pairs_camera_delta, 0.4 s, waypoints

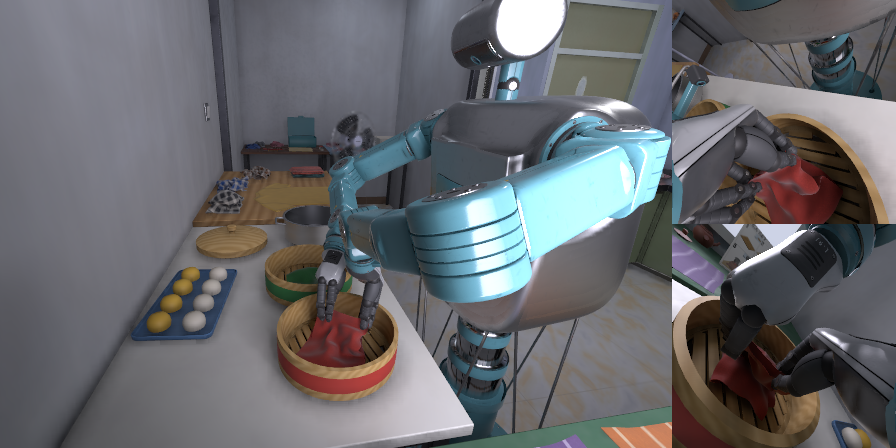R -20 192 693, -14 99 4, -29 -1 -96, 0, tips 14 40 125, 22 49 125, 7 49 126. L 61 200 669, -14 99 4, -30 0 -95, 0, tips 13 -39 125, 22 -49 125, 4 -49 125. Base. Camera 1274, 3 -93 -36

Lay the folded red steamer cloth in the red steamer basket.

R: position x=-2 y=-2 z=+1 rotation rx=+0.6 ry=+0.6 rz=-0.1 grip=+1 thumb thumb_x=+5 thumb_y=+29 thumb_z=-13 index index_x=-4 index_y=-20 index_z=-10 middle middle_x=-2 middle_y=-10 middle_z=-5 | L: position x=+0 y=-14 z=+11 rotation rx=+5.0 ry=+0.8 rz=-1.4 thumb thumb_x=+5 thumb_y=-31 thumb_z=-14 index index_x=-3 index_y=+20 index_z=-10 middle middle_x=+1 middle_y=+9 middle_z=-5 | base forward=+0 left=+0 turn_left=+0.0
